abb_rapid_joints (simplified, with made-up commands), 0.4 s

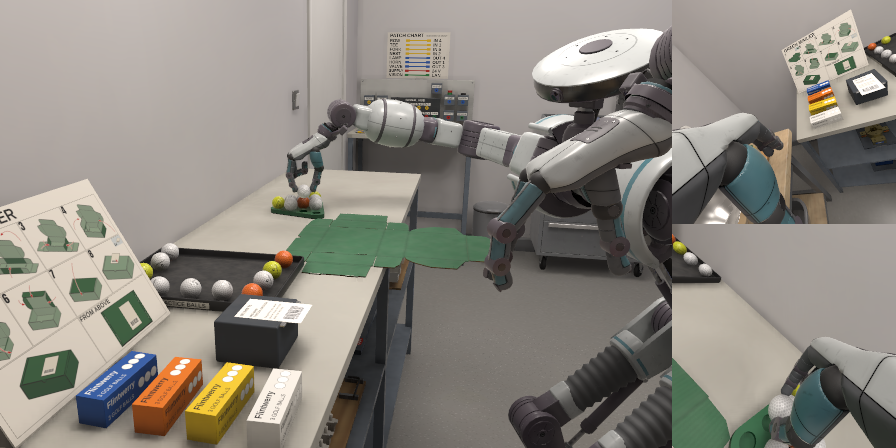R joints 145 95 -98 95 85 -64 7, 642 -724 97, 1 0 -100, 99 -11 1, 20, tips 22 30 153, 23 85 155, 9 56 78. L joints 34 80 47 121 87 -100 24, 518 521 278, 0 0 -100, -100 0 0, 119, tips 21 14 152, 30 -130 154, 6 -130 154. Torso joints 288. Base. Camera 862 1070 494, -17 -95 -28, -98 17 1
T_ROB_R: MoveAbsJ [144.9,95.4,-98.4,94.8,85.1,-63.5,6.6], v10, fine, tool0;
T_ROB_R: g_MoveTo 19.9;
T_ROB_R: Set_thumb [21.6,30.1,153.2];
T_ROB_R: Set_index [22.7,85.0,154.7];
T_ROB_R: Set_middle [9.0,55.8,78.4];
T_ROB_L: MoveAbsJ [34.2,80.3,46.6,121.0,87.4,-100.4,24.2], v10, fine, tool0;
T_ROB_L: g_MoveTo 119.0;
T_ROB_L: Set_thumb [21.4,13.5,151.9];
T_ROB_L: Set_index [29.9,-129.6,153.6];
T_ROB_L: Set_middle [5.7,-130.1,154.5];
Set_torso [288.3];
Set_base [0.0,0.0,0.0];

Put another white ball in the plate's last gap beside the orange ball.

T_ROB_R: MoveAbsJ [144.0,95.4,-98.9,94.8,85.0,-62.7,6.7], v20, fine, tool0;
T_ROB_R: g_MoveTo 4.9;
T_ROB_R: Set_thumb [22.6,41.0,151.1];
T_ROB_R: Set_index [24.5,74.3,152.6];
T_ROB_R: Set_middle [9.1,55.8,78.3];
T_ROB_L: MoveAbsJ [34.2,80.4,46.6,121.0,87.4,-100.4,24.2], v10, fine, tool0;
Set_base [-0.1,-0.2,0.0];
